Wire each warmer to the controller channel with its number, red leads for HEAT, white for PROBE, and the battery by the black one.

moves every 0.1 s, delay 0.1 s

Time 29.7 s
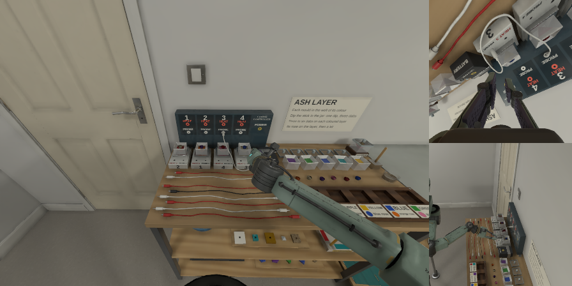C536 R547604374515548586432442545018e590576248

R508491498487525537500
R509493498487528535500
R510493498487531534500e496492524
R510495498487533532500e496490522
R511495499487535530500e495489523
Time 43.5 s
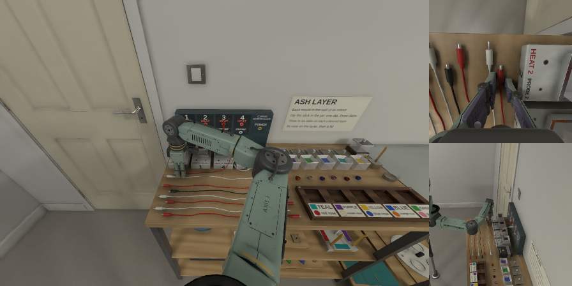C536 R461631372496600500500500600017e541578326

hold
R500503500500500500482
hold
hold
hold
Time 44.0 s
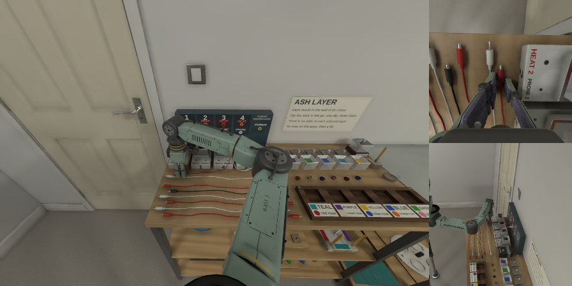C536 R461632371497600500500500600011e541578326

hold
hold
hold
hold
R504487500
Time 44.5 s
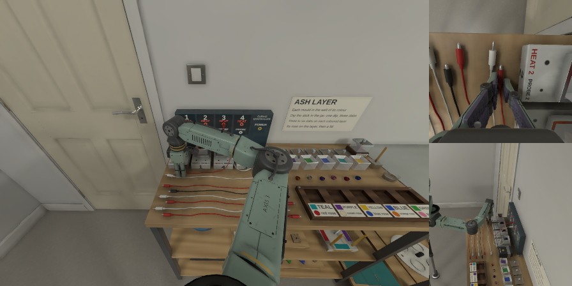C536 R461632372496600500500500600010e541578326

R510472500
R522461500
R534459501501499500500e521480486
R542464503508496498500e532478477
R546471504516492496500e537480471
